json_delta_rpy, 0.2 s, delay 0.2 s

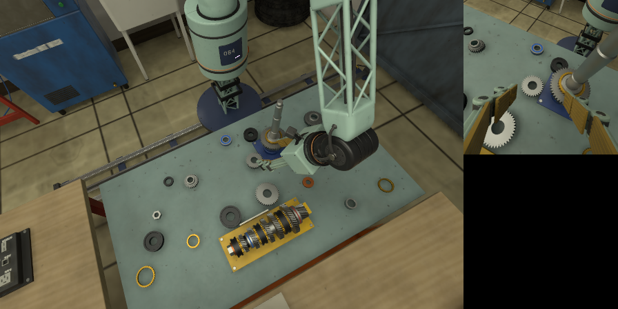R 728 -130 880, -51 -17 -84, -33 94 1, 102. Camera 1005 -376 1618, -42 14 -90, 45 89 -7

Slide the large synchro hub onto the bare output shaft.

{"arm": {"position": {"x": 17.3, "y": -43.4, "z": -5.0}, "rotation": {"roll": 0.2, "pitch": -0.2, "yaw": -2.4}}}
